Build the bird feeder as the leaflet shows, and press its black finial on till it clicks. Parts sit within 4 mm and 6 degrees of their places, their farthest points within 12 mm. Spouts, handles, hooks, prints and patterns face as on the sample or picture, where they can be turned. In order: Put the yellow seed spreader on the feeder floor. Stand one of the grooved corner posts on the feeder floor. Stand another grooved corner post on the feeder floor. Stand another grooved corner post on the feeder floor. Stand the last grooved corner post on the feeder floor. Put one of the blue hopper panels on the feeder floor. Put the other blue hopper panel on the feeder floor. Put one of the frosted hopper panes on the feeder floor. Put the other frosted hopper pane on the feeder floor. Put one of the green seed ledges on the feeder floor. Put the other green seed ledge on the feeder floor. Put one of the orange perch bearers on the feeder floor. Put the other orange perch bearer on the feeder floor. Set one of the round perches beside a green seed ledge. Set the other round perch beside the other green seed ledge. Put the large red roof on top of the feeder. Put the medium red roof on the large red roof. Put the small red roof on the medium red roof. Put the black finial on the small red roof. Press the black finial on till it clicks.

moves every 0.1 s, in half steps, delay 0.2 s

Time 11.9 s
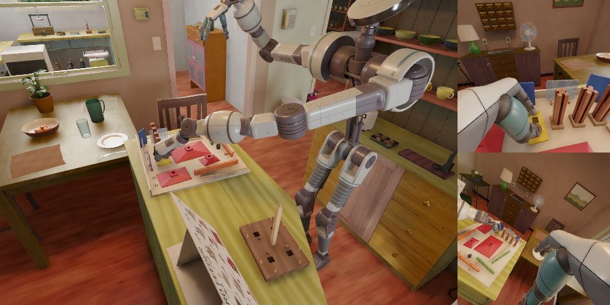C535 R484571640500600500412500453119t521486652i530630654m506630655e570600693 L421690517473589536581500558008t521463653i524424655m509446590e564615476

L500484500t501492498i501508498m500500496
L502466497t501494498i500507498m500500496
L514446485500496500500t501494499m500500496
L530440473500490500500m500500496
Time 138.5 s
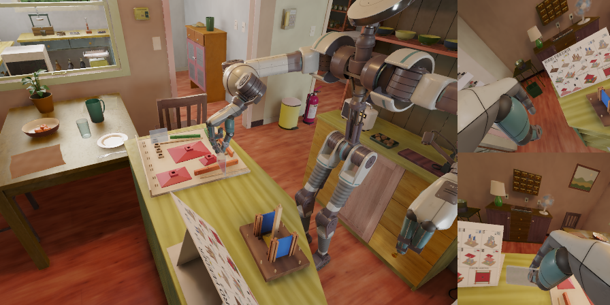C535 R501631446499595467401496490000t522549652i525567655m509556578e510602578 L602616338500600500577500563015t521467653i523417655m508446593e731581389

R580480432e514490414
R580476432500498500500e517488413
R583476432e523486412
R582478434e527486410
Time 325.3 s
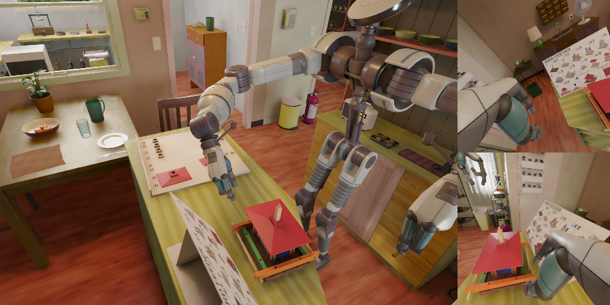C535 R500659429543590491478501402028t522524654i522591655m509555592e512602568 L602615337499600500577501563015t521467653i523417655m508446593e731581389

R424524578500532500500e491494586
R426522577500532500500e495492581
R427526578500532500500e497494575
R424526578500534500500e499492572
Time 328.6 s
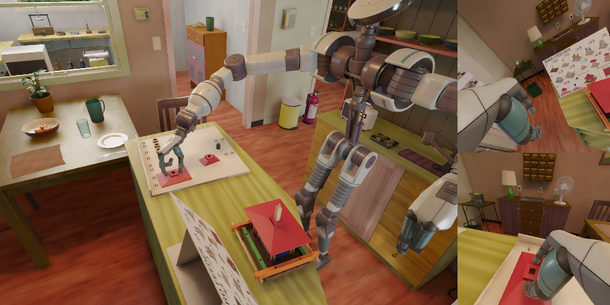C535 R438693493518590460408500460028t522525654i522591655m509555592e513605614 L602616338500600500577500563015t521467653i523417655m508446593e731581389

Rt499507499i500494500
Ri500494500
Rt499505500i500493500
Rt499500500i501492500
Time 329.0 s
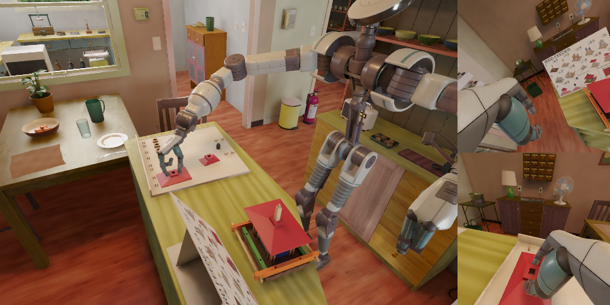C535 R438693493517590460408500460020t522530654i522586655m509555592e513605614 L602616338500600500577500563015t521467653i523417655m508446593e731581389

Rt499502499i500495499
Rt500511497i502487496m500500499
Rt501522494i503479493m500499496
Rt502529492i505473491
R502504501m500500496
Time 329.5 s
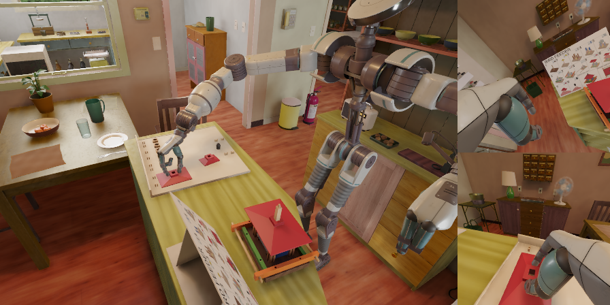C535 R438693493517590459408500460018t522530653i523582655m509554591e513605614 L602616338500600500577500563015t521467653i523417655m508446593e731581389

R502490501m500500496
R500468500t501526492m500500496e500480507
R500440497t502523494i503476493m500500496e498466513
R504420495t502520495i501479494m500500496e498460516
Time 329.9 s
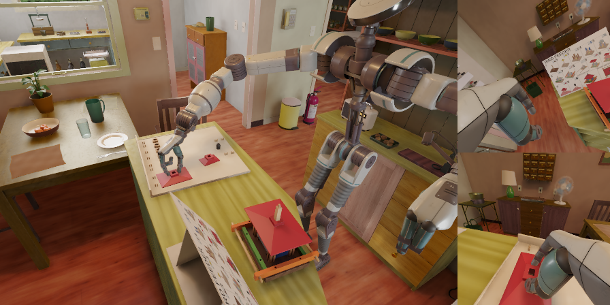C535 R438690494518590460408500461016t521532653i524582655m509554586e513604615 L602616338500600500577500563015t521467653i523417655m508446593e731581389

R513412492501496498500t502518496i501481495m500500496e498460516
R520396480498492499500t503520495i502479494m500500496e498454513
R535402466498484499500t503523494i504477493m500501497e496458502
R548416456501480498500t503525493i504475492
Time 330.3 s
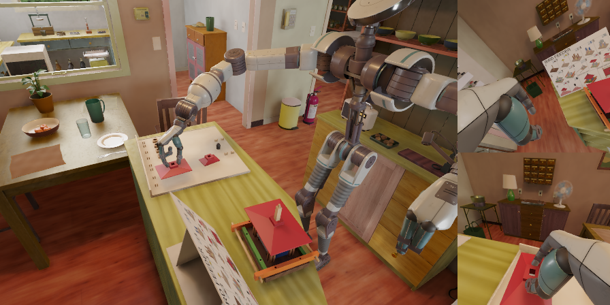C535 R440670491518590460409500458017t522531653i523583655m509554581e512594618 L602615338499600500577500563015t521467653i523417655m508446593e731581389

R559432441501476498500t503527492i504473491m500501499
R568446431500470500500
R575466426500468500500e491494461
R576472424498468499500e491496456
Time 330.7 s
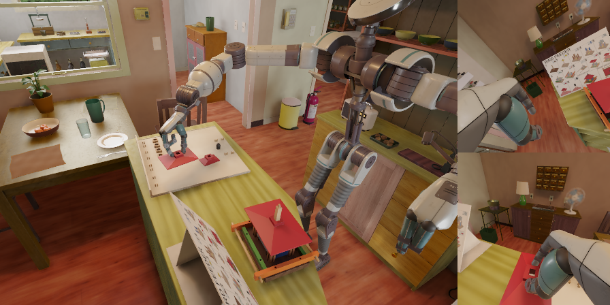C535 R453655479526590464418500442017t522531653i523582655m509555579e511590615 L602616338500600500577500563015t521467653i523417655m508446593e731581389

R579478424498466499500e493504450
R579480424500466500500e493508445
R580478422500468500500e495508439
R582482424500468497500e496510435
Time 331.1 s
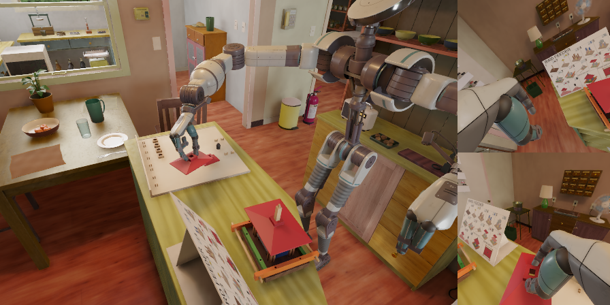C535 R470650463533590471435500424017t522531653i523582655m509555579e509589604 L602616338500600500577500563015t521467653i523417655m508446593e731581389

R580480422500468497500e497508430
R577482423500468500500e498510426
R579480424500466500500e501510421
R579478424500466500500t503524493i504476492e506508418
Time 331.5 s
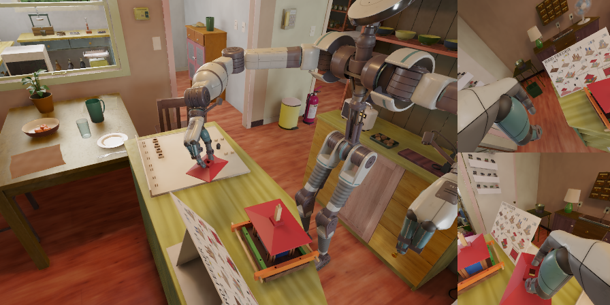C535 R487646446540590481455501411017t522531653i523582655m509555579e508591589 L602616338500600500577500563015t521467653i523417655m508446593e731581389

R580478422498468499500t503526492i504473491e510506413
R582482424498468499500e512506410
R582482424500468500500i504474491e516506405
R581480421500468500500t503520495i503480494e522502399
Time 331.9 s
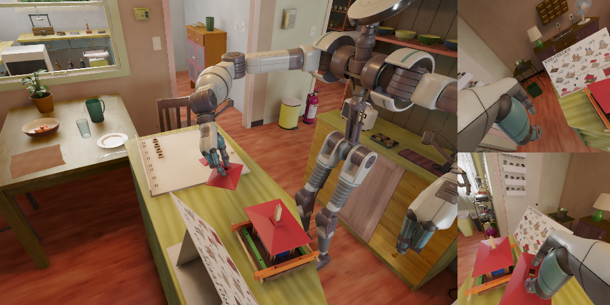C535 R505641430544589491479500402017t522531653i523582655m509555579e510592570 L602616338500600500577500563015t521467653i523417655m508446593e731581389

R581478421500468500500t502513498i502487497m500501499e529500397
R580478422500468500500t502512498e536498395
R582480424500468500500t501515497i502485496e543498392
R582482424500468500500t501515497i502486497e550496390
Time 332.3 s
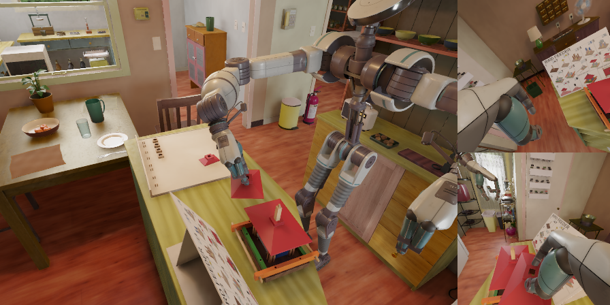C535 R520637415545589501501501400018t523531653i523582655m509556578e516593548 L602616338500600500577500563015t521467653i523417655m508446593e731581389

R578488426500470500500t501517496i502484496m500500501e556494392
R569496434500474500500t502520495i503481495e558498401
R544512458500484500500t502522494i503478493e542506437
R519528484500492500500t502524493i504476492e520512473
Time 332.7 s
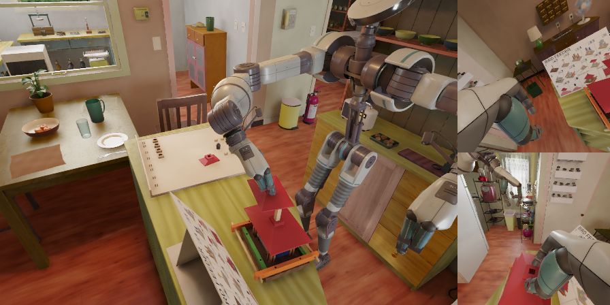C535 R537634399544589512524501403018t523531653i523583655m509556578e528592524 L602616338500600500577500563015t521467653i523417655m508446593e731581389

R502526501t502527492i504473491
Rt502521495i503480494m500500499
Rt501513497i502487497
Ri502488497
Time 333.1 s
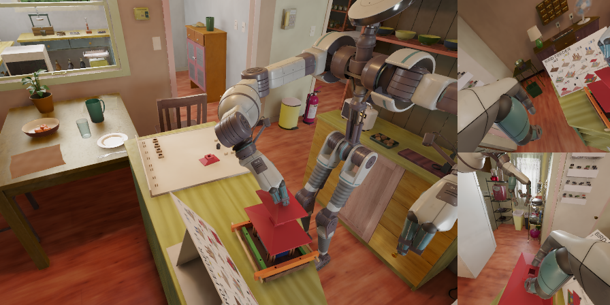C535 R541638395543589514530501405018t523531653i523582655m509556579e531594521 L602616338500600500577500563015t521467653i523417655m508446593e731581389

hold
R501500498t501513497
hold
R501498498
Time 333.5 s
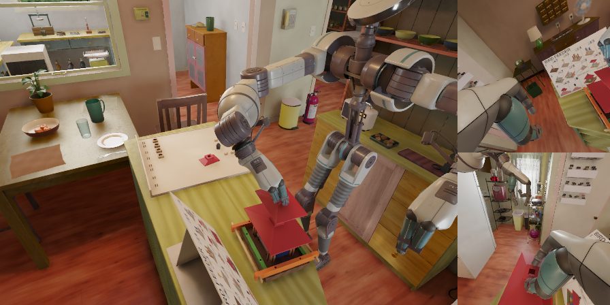C535 R542638395543589514530501405018t523531653i523583655m509556578e531594521 L602616337500600500577500563015t521467653i523417655m508446593e731581389

hold
hold
R500500500
hold
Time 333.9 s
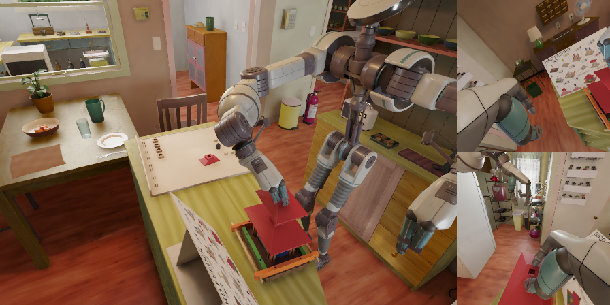C535 R542638395543589514530501405018t523531653i523583655m509556578e531594520 L602616338500600500577500563015t521467653i523417655m508446593e731581389

R500502500
R498504499499498502500
R498508499498498503500
R501510498
R500512500
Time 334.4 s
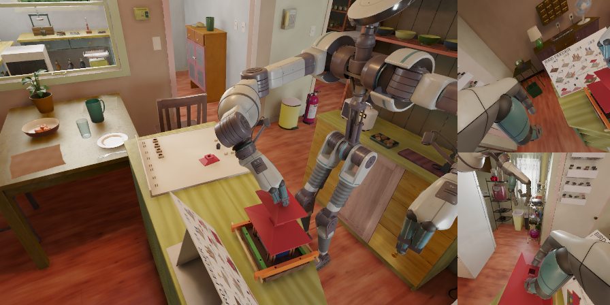C535 R541639395542590514530501405018t523531653i523583655m509556578e531594520 L602616338500600500577500563015t521467653i523417655m508446593e731581389

R500512500
R500510500
R500510500
R500506500
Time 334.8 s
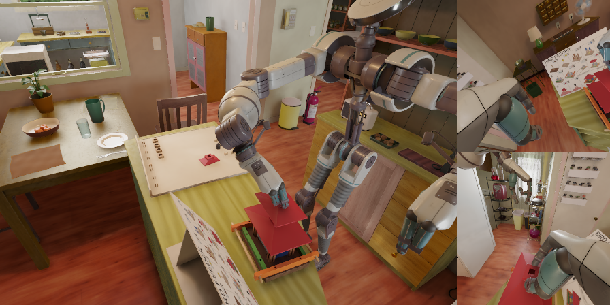C535 R541641395541590514531500405018t523531653i523583655m509556578e531596520 L602616338500600500577500563015t521467653i523417655m508446593e731581389

hold
R500500500
hold
hold
hold
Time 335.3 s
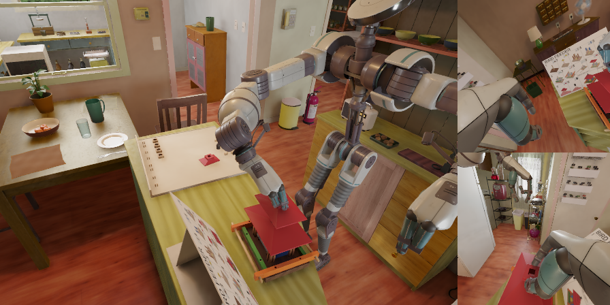C535 R541642395541590514531500405018t523531653i523583655m509556578e531596520 L602616338500600500577500563015t521467653i523417655m508446593e731581389

hold
R499498502
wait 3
R498514499
R498530499
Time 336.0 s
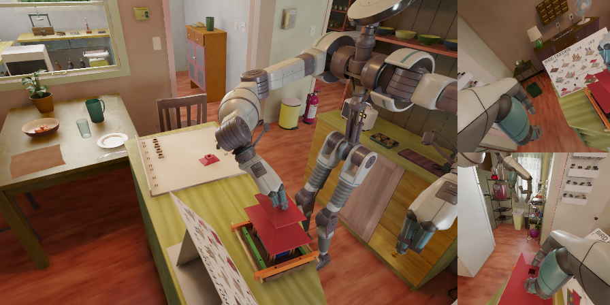C535 R541642395541590514531500405018t523531653i523583655m509556578e531596521 L602616338500600500577500563015t521467653i523417655m508446593e731581389

R500544500501498498500
R500548500
R500544500500500500500e506518499
R500530500
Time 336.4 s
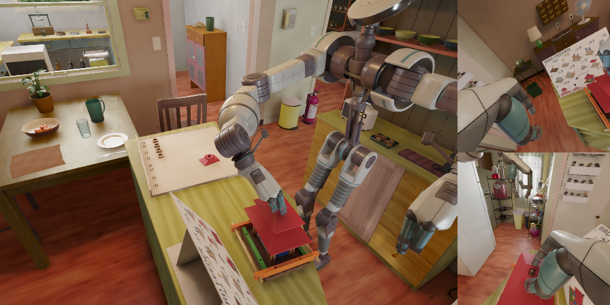C535 R541651395542590515531501405018t523531653i523583655m509556578e533601519 L602616338500600500577500563015t521467653i523417655m508446593e731581389

R500518500
R502516501
R500510500
hold
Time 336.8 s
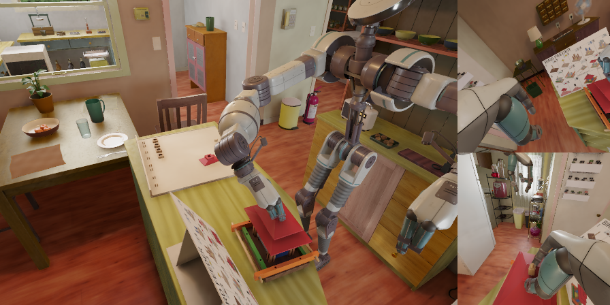C535 R541656395542590514531501405018t523531653i523583655m509556578e534603519 L602616338500600500577500563015t521467653i523417655m508446593e731581389

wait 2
Rt501506499i501494499
Rt500499500i500499500
Ri500501500
hold
Rt500499500i500501500
Ri500501500
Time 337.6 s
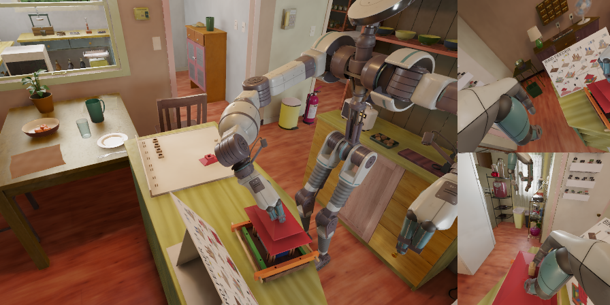C535 R541656395542590514531501405022t523528653i523585655m509556578e534603519 L602616338500600500577500563015t521467653i523417655m508446593e731581389

Rt500495500i499505500m500500501
Rt500494500i499508499m500499506
Rt499496500i499506499m500497509
Rt499499500m500498509
Rt499501500m500500508
Ri500499500m499501506
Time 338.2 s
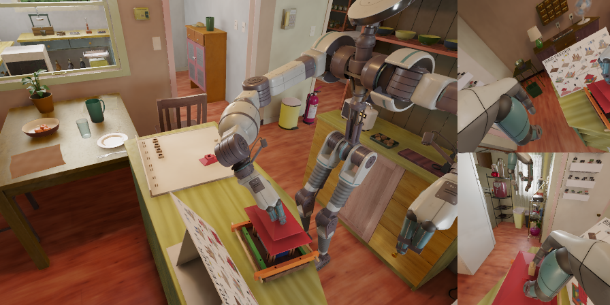C535 R541656395542590514531501405029t522523653i522592655m509554585e534603519 L602616338500600500577500563015t521467653i523417655m508446593e731581389

hold
hold
R496492499m500500501
R490476497
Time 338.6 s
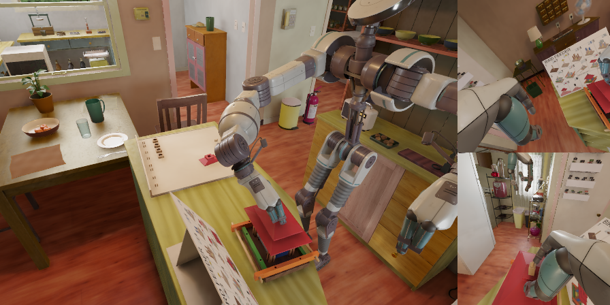C535 R541656395542590514531501405028t522524653i522591654m508555592e534603519 L602616338500600500577500563015t521467653i523417655m508446593e731581389

R485456494
R482438494
R477434511500504500500e481460516
R465442541502514501500
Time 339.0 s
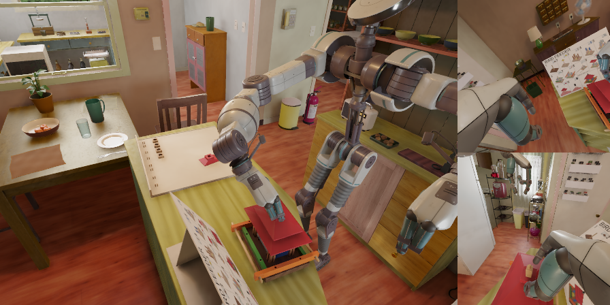C535 R539649394542590514531500405028t522524653i522591654m508554592e534599518 L602616338500600500577500563015t521467653i523417655m508446593e731581389

R454468573502522504500
R451500593500526503500e426498630
R455524601500528503500e436504637
R458534601500528503500e447504635
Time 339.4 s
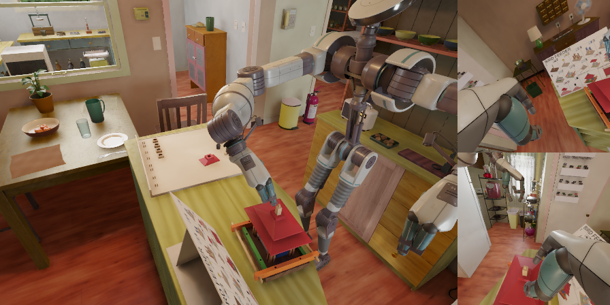C535 R531640404541591510520502402028t522524653i522591654m508554592e521594537 L602616337499600500577500563015t521467653i523417655m508446593e731581389

R460532597500528503500e456500629
R460534597503528502500e465498624
R459532599502528504500e475494618
R456528599502526504500e483490617
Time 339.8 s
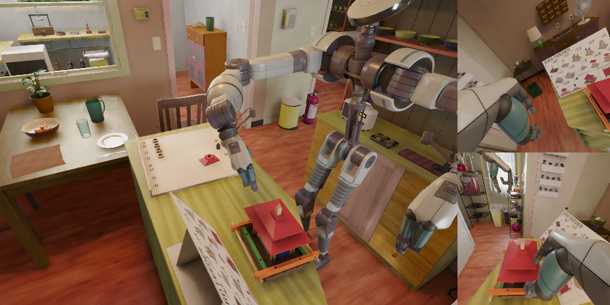C535 R522647426539592502498503400028t522524653i522591654m508554592e511594566 L602616338500600500577500563015t521467653i523417655m508446593e731581389

R458530601502526504500e489488612
R459534599502528504500e494490608
R458530596502528504500e501488606
R458530596502528504500e506490602
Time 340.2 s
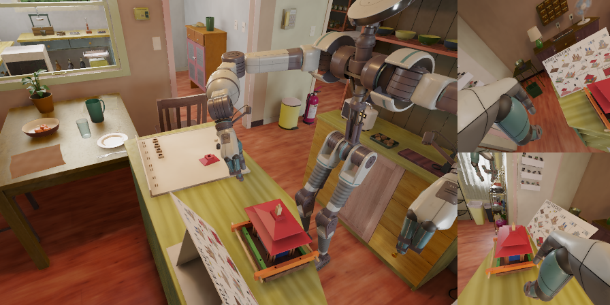C535 R511655450535593494474503403028t522524653i522591654m508554592e508592591 L602616338500600500577500563015t521467653i523417655m508446593e731581389

R459532599502528504500e510492600
R459534599502528504500e514496595
R457532598502528504500e518496593
R457530598502526504500e522498588
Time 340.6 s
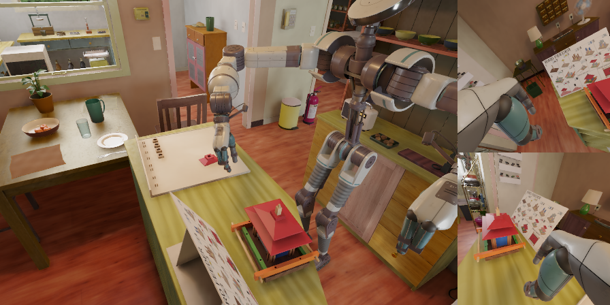C535 R504661469531594488456503410028t522524653i522591654m508554592e511590613 L602616337500600500577500563015t521467653i523417655m508446593e731581389

R460532597502526504500e526504586
R460532597502528504500e528506583
R460532597502528504500e530508580
R458532596502528504500e533510577
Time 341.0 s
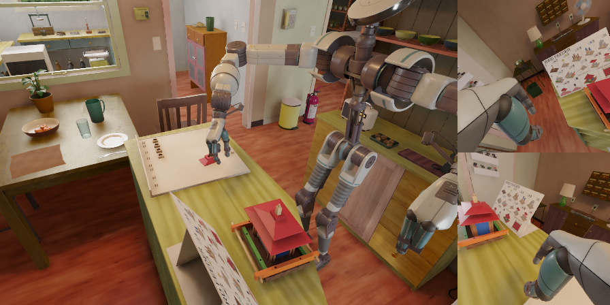C535 R494667490525595483439502421028t522524653i522591654m508554592e516591633 L602616338500600500577500563015t521467653i523417655m508446593e731581389

R457530598504528505500e536510572
R457532598504528505500e537508567
R462534591502526504500e536510562
R467542585502524504500e533514552
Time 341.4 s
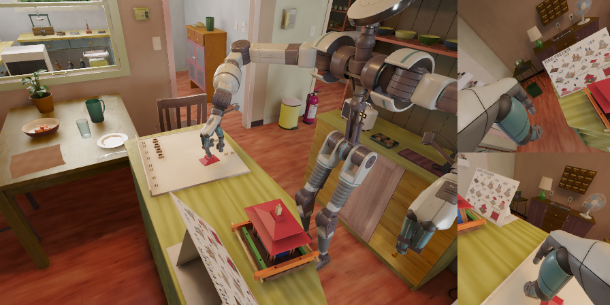C535 R484675514516596479421500438028t522524653i522591654m508554592e524593649 L602615338499600500577500563015t521467653i523417655m508446593e731581389

R473540563502518504500e524512535
R486540532502510501500
R496532509
R498516499
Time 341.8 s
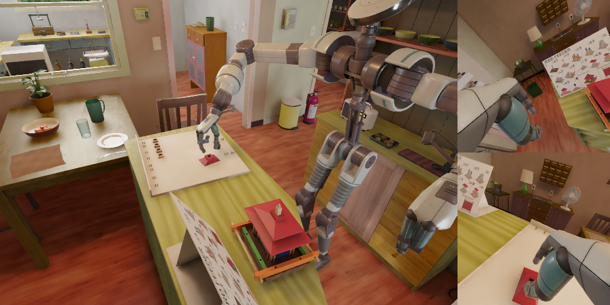C535 R479682527512597478414499449028t522524653i522591654m508554592e529595657 L602615338499600500577500563015t521467653i523417655m508446593e731581389

hold
hold
hold
R500514500
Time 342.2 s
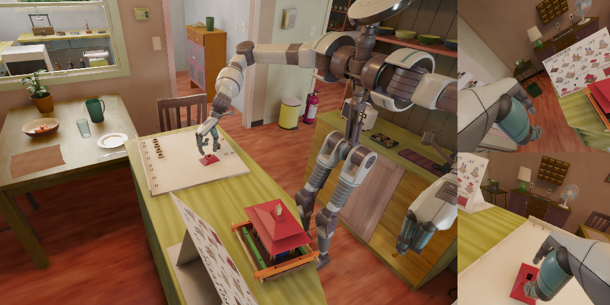C535 R478686528512597478414499449028t522524653i522591654m508554592e529596656 L602616337500600500577500563015t521467653i523417655m508446593e731581389

R500530500
R500538500
R500532500
R500518500
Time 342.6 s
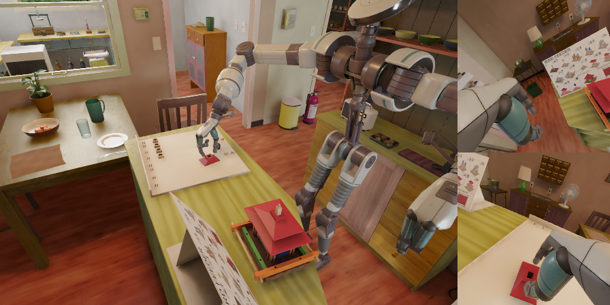C535 R478690528512597478414499449028t522524653i522591654m508554592e529599655 L602616338500600500577500563015t521467653i523417655m508446593e731581389

hold
hold
hold
Rt500502500i500499500
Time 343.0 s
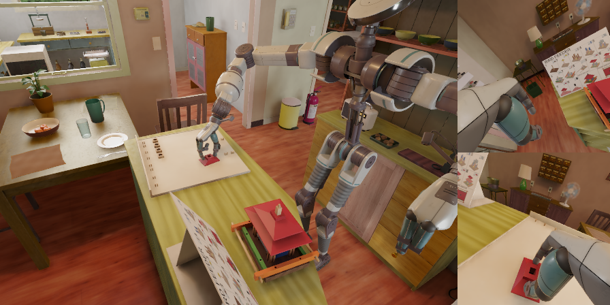C535 R478693528512597478414499449028t522524653i522591654m508554592e529600655 L602616338500600500577500563015t521467653i523417655m508446593e731581389

Rt500506500i501496500
hold
Rt500505500i500496500
Rt500505500i500496500
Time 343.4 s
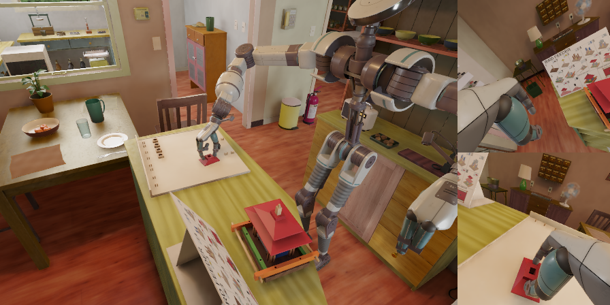C535 R478693528512597478414499449022t522529653i523589655m508554592e529600655 L602616338500600500577500563015t521467653i523417655m508446593e731581389

Ri500496500
Rt499500500i499500500
Rt500507498i501493499m500500499
Rt501515496i502485497m500500496
Rt502521494i503480495
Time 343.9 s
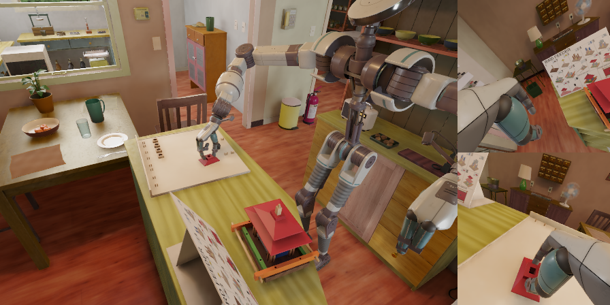C535 R478693528512597478414499449018t521532653i522587655m508554592e529600655 L602616338500600500577500563015t521467653i523417655m508446593e731581389

R500496500m500500496
R500484500t502521494i503479494m500500496
R502466497m500500496
R508448483500496500500m500500496e496476499
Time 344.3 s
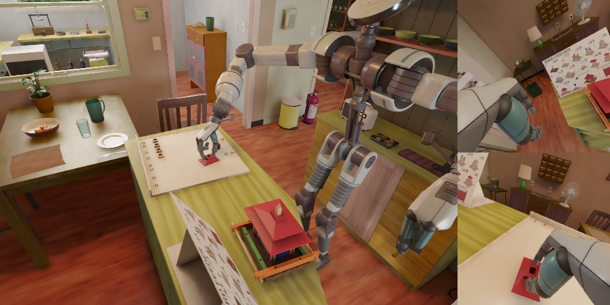C535 R478692528512597478414499449016t522534653i523585655m508554588e529599655 L602616338500600500577500563015t521467653i523417655m508446593e731581389

R517440468500490500500e488472489
R527446440500484500500m500500496e479478472
R538458419500476500500e469488452
R541464408500474500500m500500497e464490441
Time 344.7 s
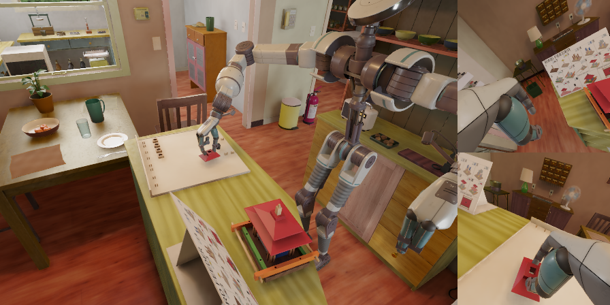C535 R481681523513597478416499445016t521534653i523585655m508555583e527595653 L602616338500600500577500563015t521467653i523417655m508446593e731581389

R544466408500474500500m500501498e465488437
R544462408500474500500
R544464411500472500500
R544466411500472500500
